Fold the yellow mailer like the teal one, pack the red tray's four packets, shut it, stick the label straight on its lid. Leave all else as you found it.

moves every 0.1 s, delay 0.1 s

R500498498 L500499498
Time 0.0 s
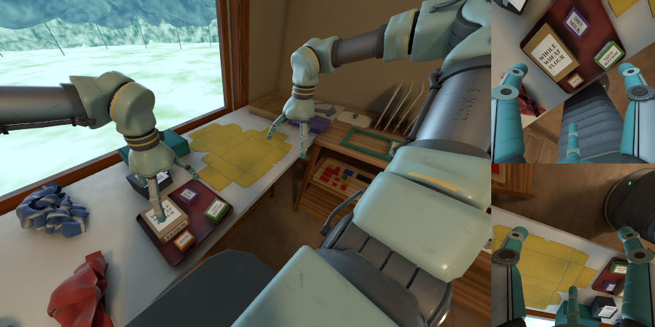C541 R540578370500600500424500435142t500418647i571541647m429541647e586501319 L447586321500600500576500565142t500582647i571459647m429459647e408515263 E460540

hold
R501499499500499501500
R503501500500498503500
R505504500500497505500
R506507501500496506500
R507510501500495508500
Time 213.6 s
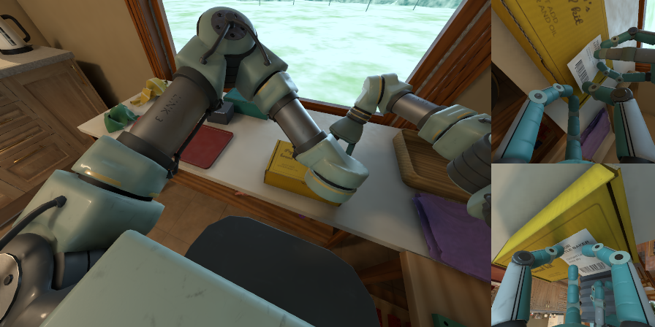C549 R568606347467592481507483402043t500469647i526515647m476514647e599549289 L554598320536580547520443580042t500532647i524487647m475487647e485519332 E523549

R501500502502509491500 L433472524489503507500t500524500i524485500m476485500e411483518
R502499503503511490500t500494501i510504502 L428476531488503507500e402489514
R503498502503512490500t500498501i506501502 L428480534488503507500e402495506
R503497502503512490500t500501501i502499501 L429482536488502507500e405501499
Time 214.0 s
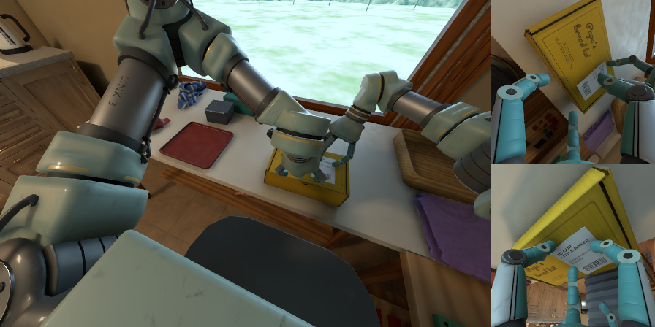C549 R569606348474596486496485401056t500460647i535520648m475515646e602548287 L534591328532588536527455585091t500555647i546474647m454473647e453514336 E523549

R503496502504512489500t500505501i499498501 L429484537488502508500
R502495502504512489500t500509499i496497500 L429485538488502508500
R502494502504512489500t500509499i491496499 L435486534490503507500
R502494502504512490500i490496498 L447489528492503506500
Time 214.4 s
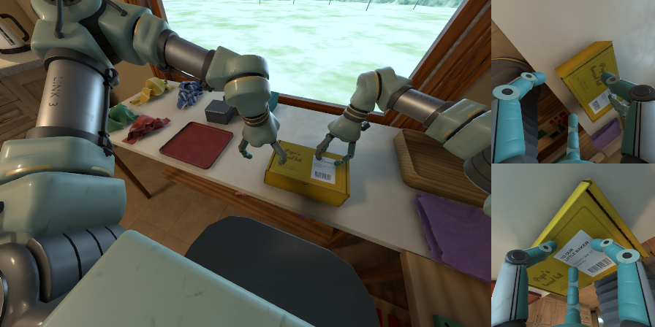C549 R570605349485599494480491402051t500467648i534518649m475515646e603545286 L509586341524594523532470590095t500556647i548472647m452472647e423516333 E523549

R502494502504512490500t500503499 L464493519494502504500
R502495502503512490500e493498505 L482496510
R502495502503510491500 L494498503
hold
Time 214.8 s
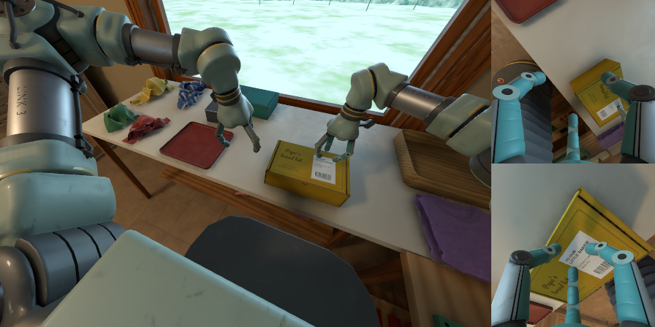C549 R572603350497600499466498406042t500471647i526514647m475515646e602544286 L497584347521596515535478591095t500556647i548472647m452472647e415517330 E523549

hold
hold
hold
hold
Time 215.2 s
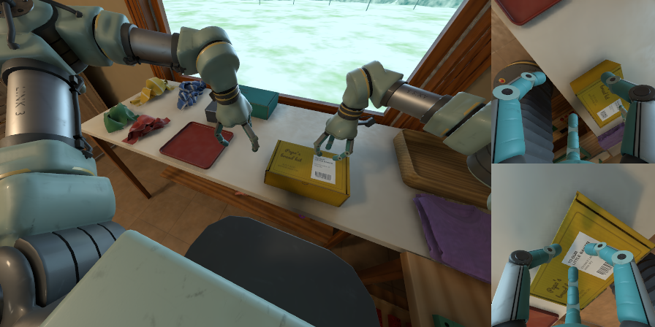C549 R572603351500600500462500407042t500471647i525514647m475515646e601543286 L497584347521597516535478591095t500556647i548472647m452472647e415517330 E523549

hold
L502499498
hold
hold
L501498498
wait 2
R502504500501500500500
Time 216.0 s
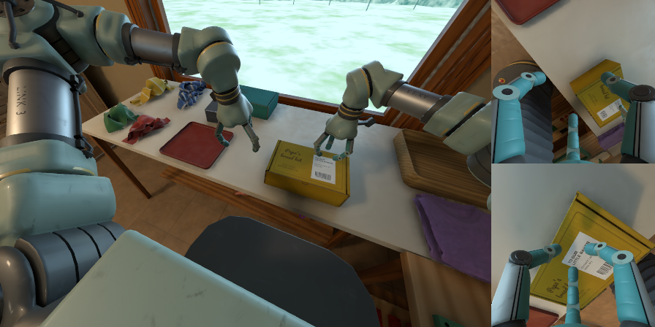C549 R572603351500600500462500407042t500471647i525514647m475515646e601543286 L497584347521597516535478591095t500556647i548472647m452472647e416517330 E523549

R502510501
R502516501501500500500
R501519500
R501515499
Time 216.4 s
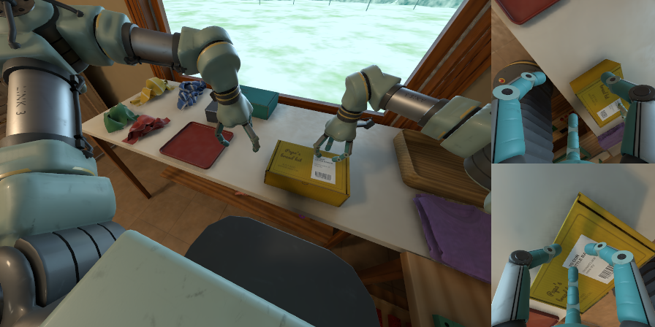C549 R572607351500600501462501407042t500471647i525514647m475515646e602546286 L497584347521597516535478591095t500556647i548472647m452472647e416517330 E523549

R500508499
R501500499
R500493498m500500501 L501500500500500501500
R496491488
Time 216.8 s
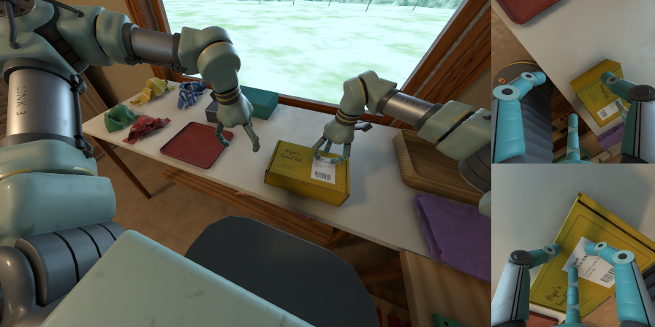C549 R572607352500600501462501407042t500471647i525514646m475514646e602546287 L497584347521597516535478591095t500556647i548472647m452472647e416517331 E523549

R493493479
R493502479
R496512487
R499513495
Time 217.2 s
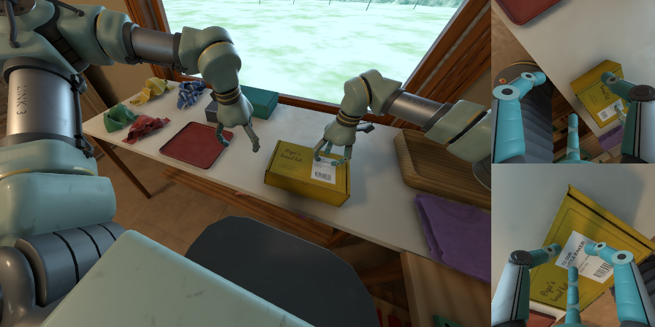C549 R570607346500600502463502407041t500471647i525514646m475514647e605546284 L497584347520597516535478591095t500556647i548472647m452472647e416517331 E523549

R500508499
R501500499
R500492498i499501501
R496491488
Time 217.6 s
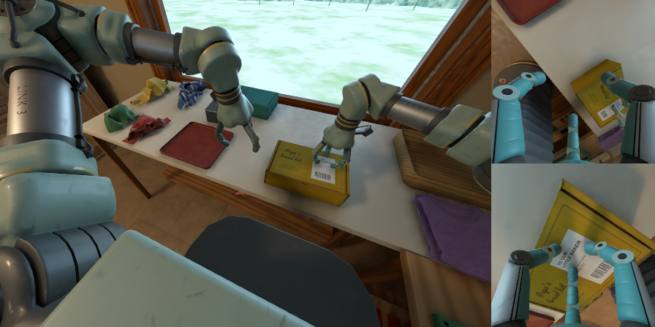C549 R570607346500600501463501407041t500471647i525513646m475514646e605546284 L497584347520597516535478591095t500556647i548472647m452472647e416517331 E523549

R493493479
R493503480
R496512488
R499513495
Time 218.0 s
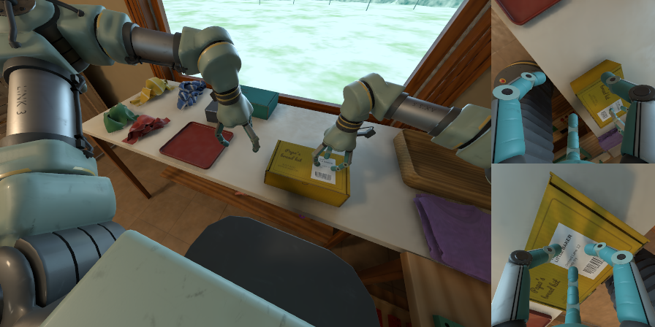C549 R568607341500600501463502407041t500471646i525514647m475514647e608546282 L497584347520597516535478591095t500556647i548472647m452472647e416517330 E523549

R500507499
R501499499
R500492497
R496491488
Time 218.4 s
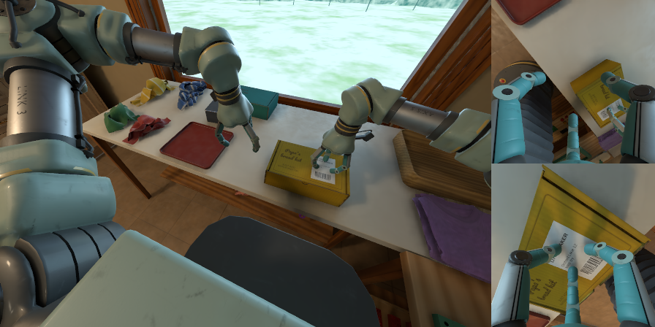C549 R568607340500600501463501407041t500471646i525514647m475514647e608546282 L497584347520597516535478591095t500556647i548472647m452472647e416517330 E523549

R492493479
R493503480
R496512488 L500498498
R499513496
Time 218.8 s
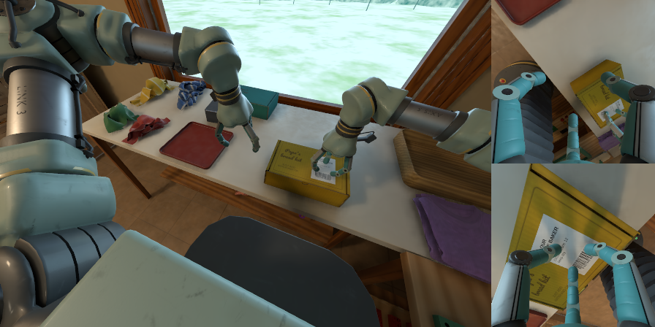C549 R566607335500600501462502407041t500471646i525514647m475514647e610547280 L497584347520597516535478591095t500556647i548472647m452472647e416517331 E523549

R500507499
R500499499
R500492497
R496490489
